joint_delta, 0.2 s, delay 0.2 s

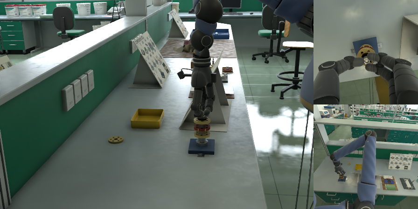R joints 123 20 -122 125 -56 15 -48, 587 -23 126, -1 0 -100, -52 -86 0, 3, tips 0 -15 158, 15 12 160, -15 10 159. Torso joints 683. Camera 898 1280 590, -11 -95 -30, -99 12 -3

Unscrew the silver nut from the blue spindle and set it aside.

R520489474505530501060497t500503499i500495498m500497498
